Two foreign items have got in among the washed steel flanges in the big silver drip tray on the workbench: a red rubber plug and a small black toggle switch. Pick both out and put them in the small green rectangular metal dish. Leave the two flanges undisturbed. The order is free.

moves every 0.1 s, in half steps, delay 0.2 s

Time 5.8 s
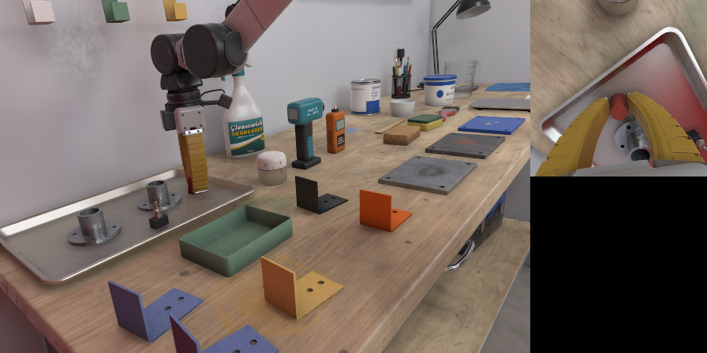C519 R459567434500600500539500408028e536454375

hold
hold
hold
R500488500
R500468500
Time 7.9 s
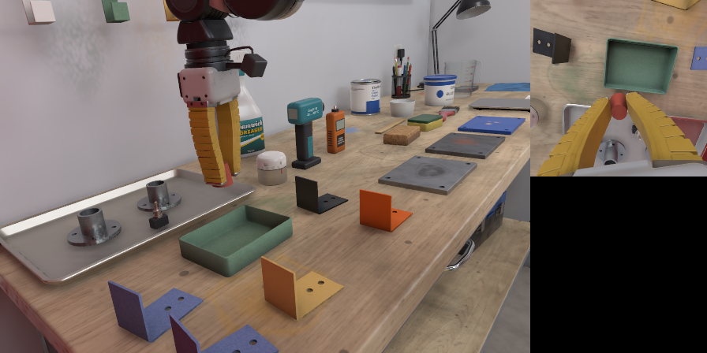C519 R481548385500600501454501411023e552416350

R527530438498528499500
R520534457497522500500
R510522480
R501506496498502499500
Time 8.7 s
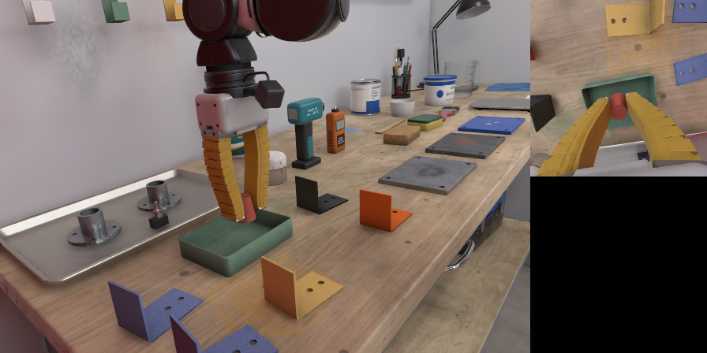C519 R488555371500600500435500424023e551416346

R501538498
R500540500
R500536500
R500526500
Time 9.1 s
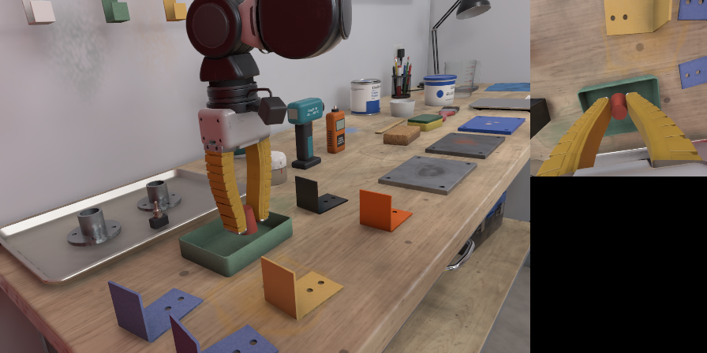C519 R488562371500600500435500424023e547420347

R500518500500500500532
R500510500
R500504500
hold
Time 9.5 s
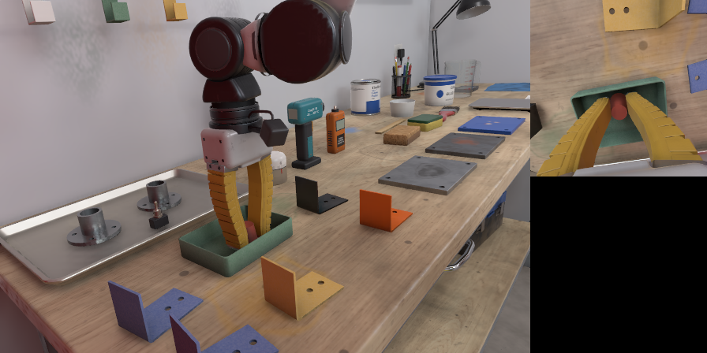C519 R488566371500600500435500424024e544423348

hold
hold
hold
hold
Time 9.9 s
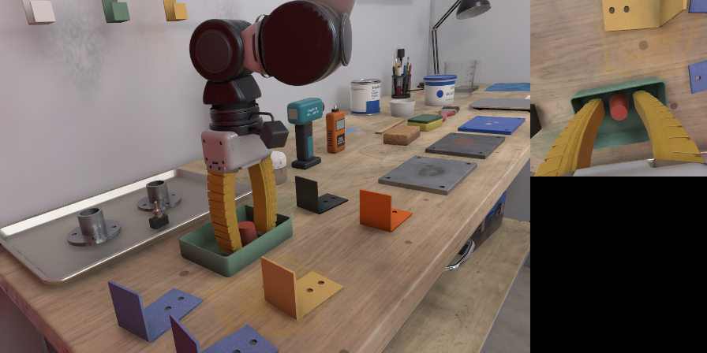C519 R488567371500600500435500424050e544423349

hold
R500486500
R500470500
R500448500
R495434504500500500495
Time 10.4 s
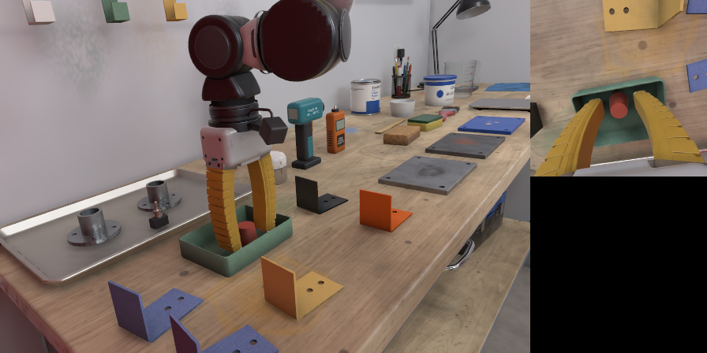C519 R488565371500600500435500424050e544422348

R472438517
R447454533
R429480544
R419500551502502501500
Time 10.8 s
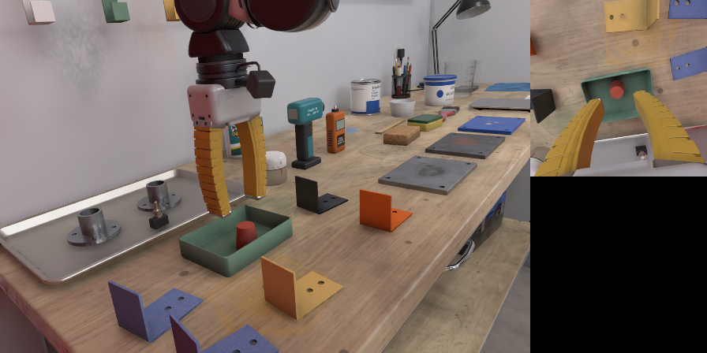C519 R482551375501600500435500424046e551416346

R417508553
R419508551
R420508550
R423508549
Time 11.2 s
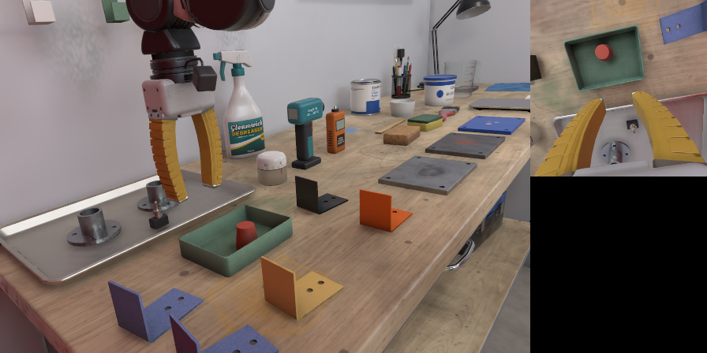C519 R464551386501600500434501425046e543425351

R436508542
R455506529
R476504515
hold
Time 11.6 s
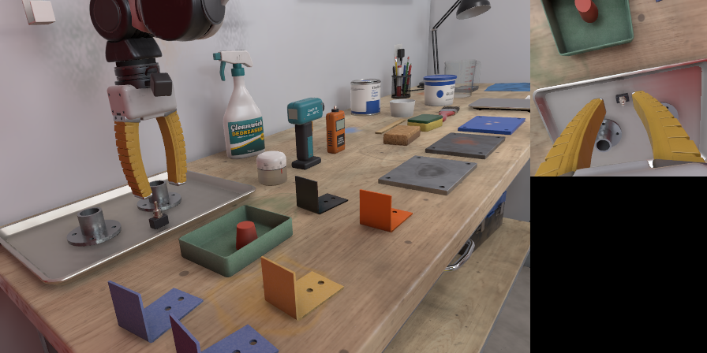C519 R451552395501600500434501425046e535435356

hold
hold
R500526500
R498552499
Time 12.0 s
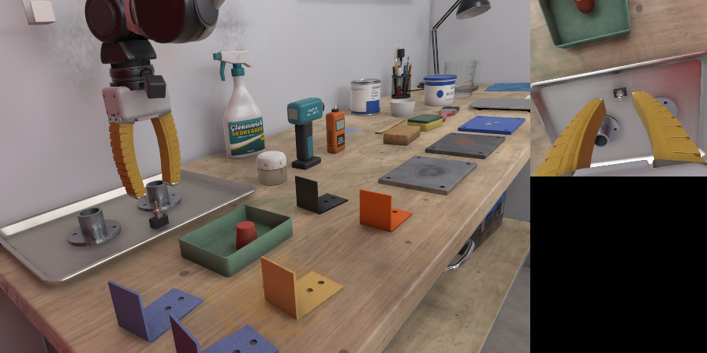C519 R450553396500600500434500425046e535436356

R498558499
R500550497
R501536498
R500522500500500500460
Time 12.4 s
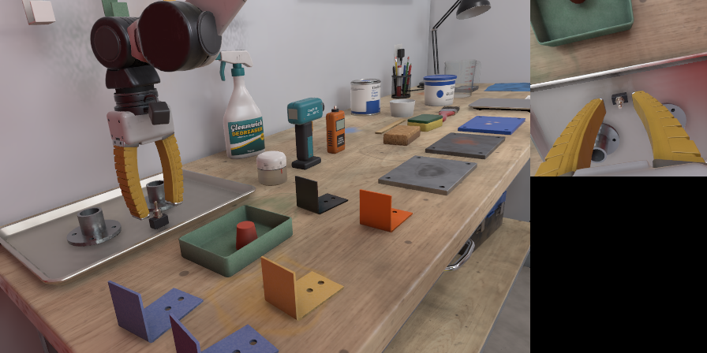C519 R450564395500600500434500425046e531442357

R500512500500500500460
R500504500500500500460
hold
hold
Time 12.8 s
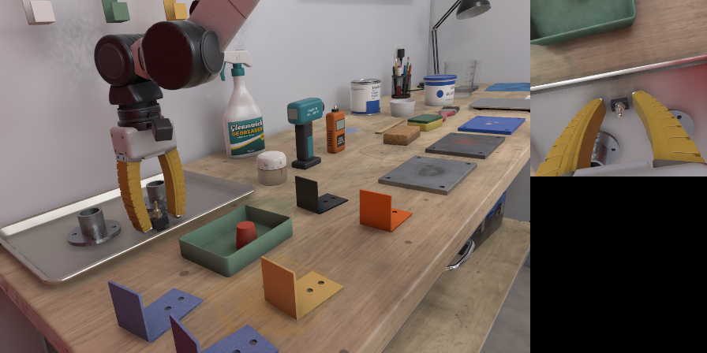C519 R450567395500600500434500425045e530444358

R500500500500500500472
hold
hold
hold
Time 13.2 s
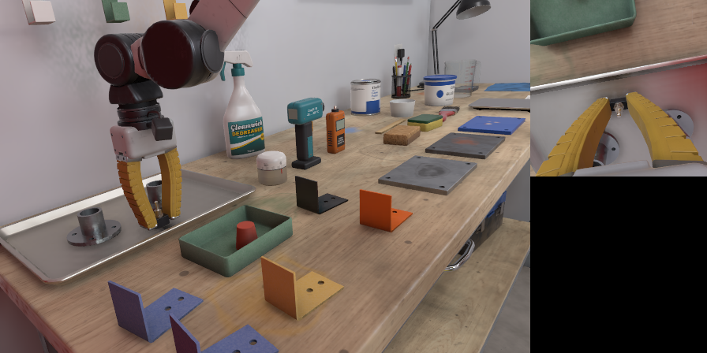C519 R450567395500600500434500425025e530444358

R500488500
R500470500
R504444498
R512426494
R534430481
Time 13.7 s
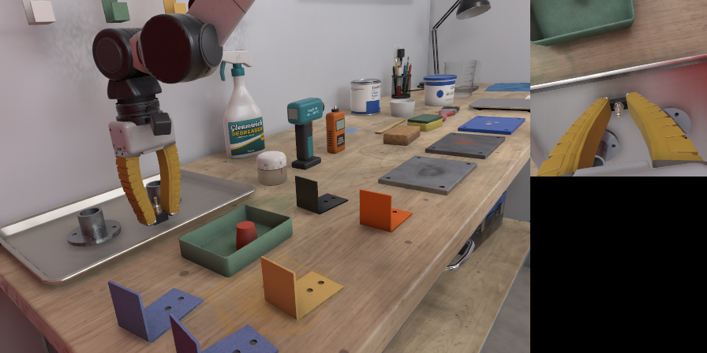C519 R449564395500600500434500425024e531442357

R557444468
R577470458
R585494454
R583514453
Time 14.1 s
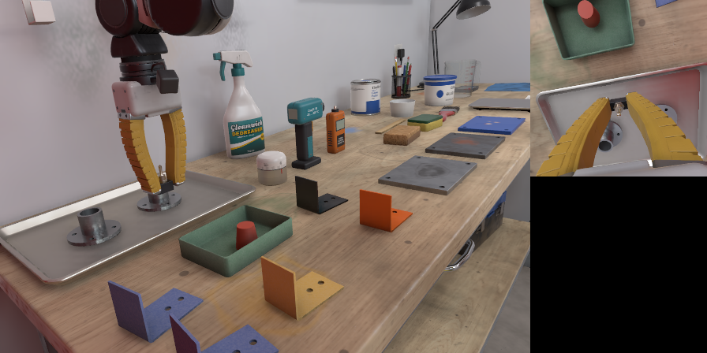C519 R459549390499600501434500425024e543425352

R578526456
R561532466
R536532479
R516522489
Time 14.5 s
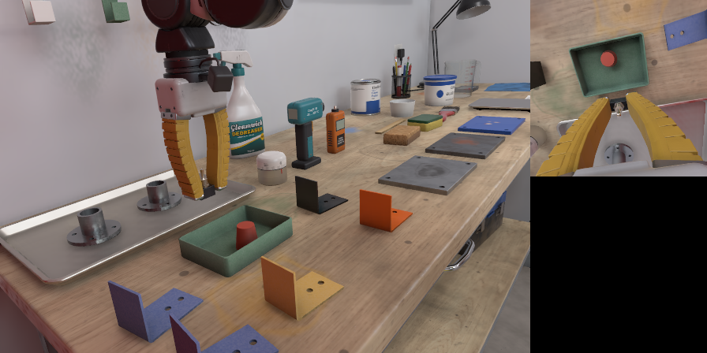C519 R477552380499600501434500425024e548419348

R504508498498498499500
hold
hold
hold
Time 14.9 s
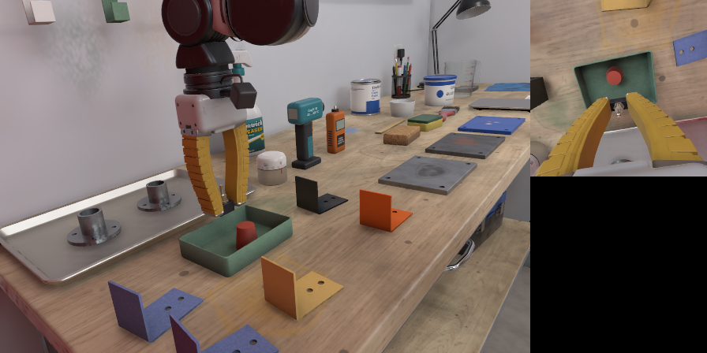C519 R480556378500600500435500424024e548419349

hold
R501520498
R500542500
R497542500
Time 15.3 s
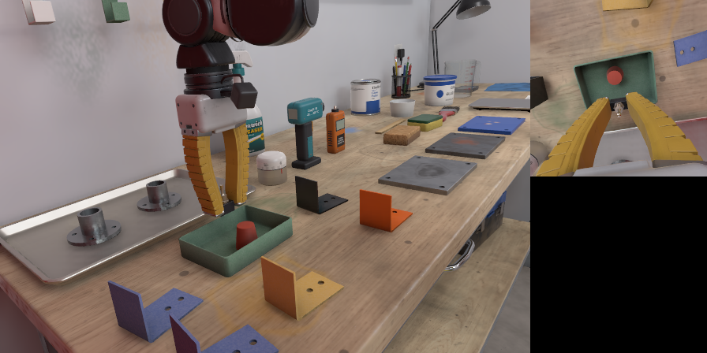C519 R480556378500600500435500424024e546420349

R500534500
R501526498
R500518500500502500525
R500510500
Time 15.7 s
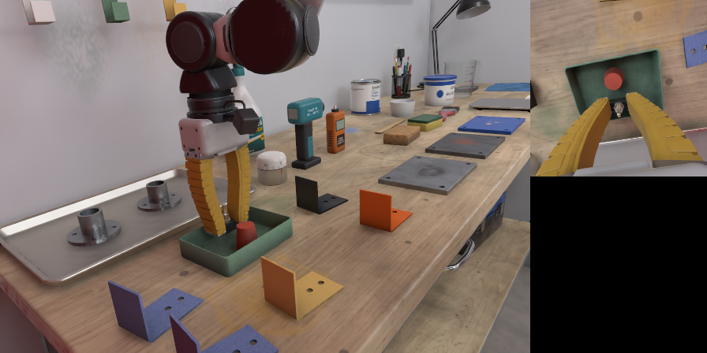C519 R480565378500600500435500424024e542425351

R500504500
hold
hold
hold
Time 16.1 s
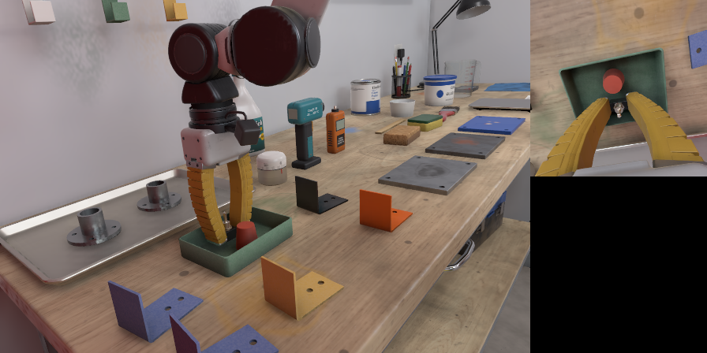C519 R480567378500600500434500425044e541426351

hold
hold
R500486500
R500466500
R500440500
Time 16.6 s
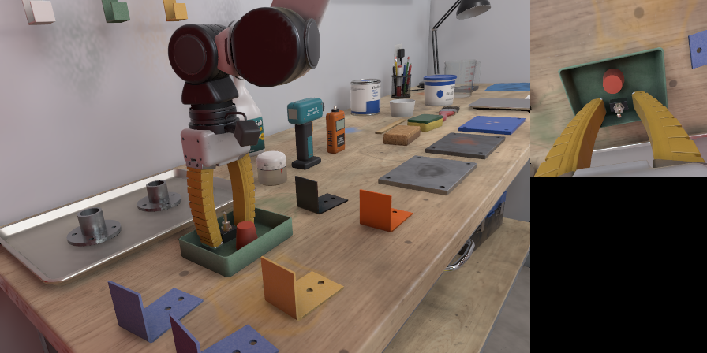C519 R480566378500600500434500425046e542426351

R500420500500500500540
R500408500500500500540
R503402500500500500540
R503418500500500500540
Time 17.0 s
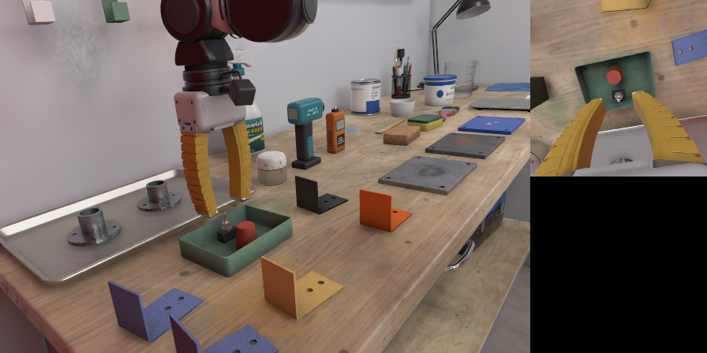C519 R480552378500600500434500425046e548419348

R500442500500500500540
R497468500500500500529
hold
hold
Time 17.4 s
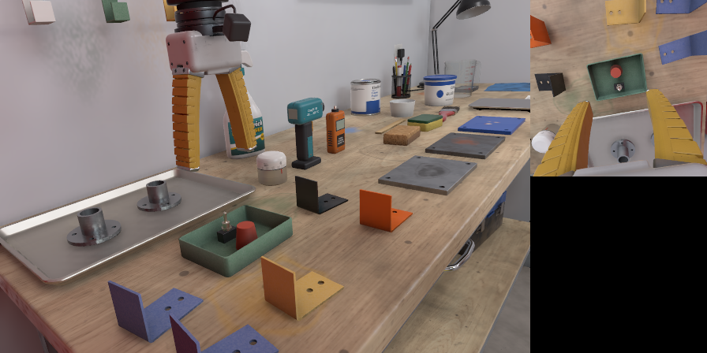C519 R480536378501600500434500425087e558410344

hold
hold
hold
hold
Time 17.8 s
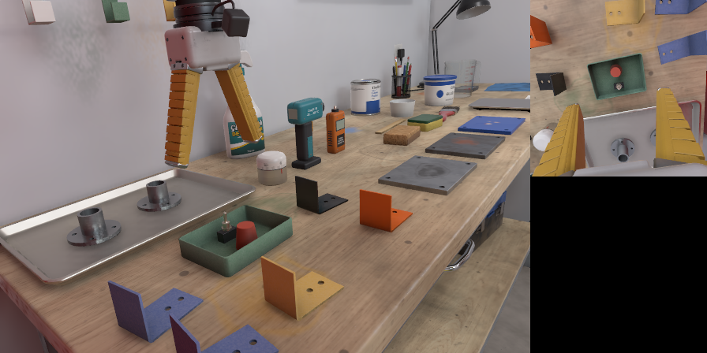C519 R480536378500600500434500425111e559410344

hold
hold
hold
hold
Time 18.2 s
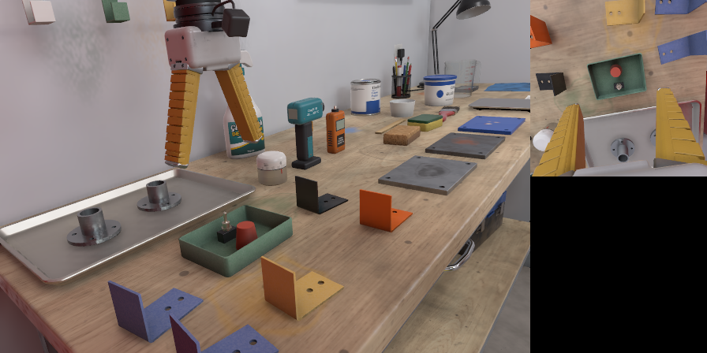C519 R480536378500600500434500425111e559410344

hold
hold
hold
hold
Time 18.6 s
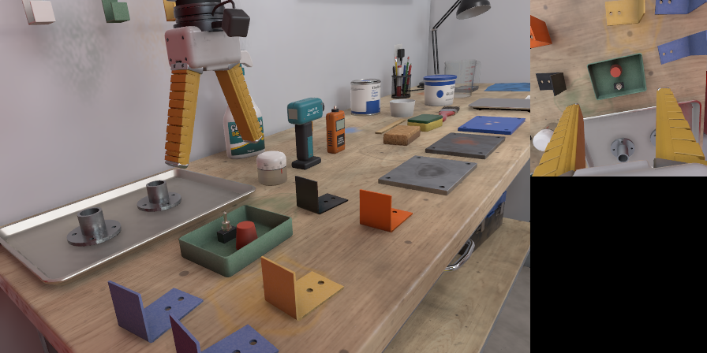C519 R480536378500600500434500425111e559410344

done
